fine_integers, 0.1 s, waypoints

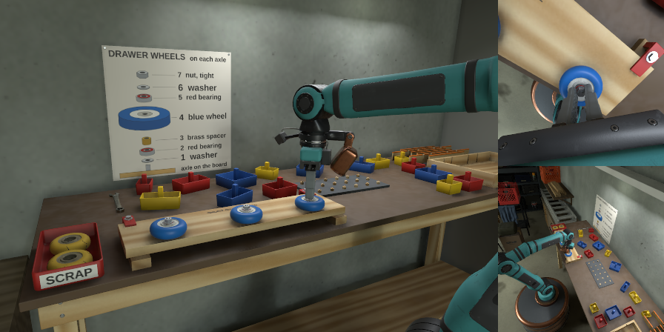R 377 60 79, 0 0 -100, 62 -79 0, 13. Base. Camera -185 670 345, 78 -58 -24, -59 -80 1
37734,6035,7907,-29673,-10280,-3,1321,0,0,0

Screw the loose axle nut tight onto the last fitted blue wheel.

37712,6017,7951,-29724,-10176,8,2422,-8,-15,-1
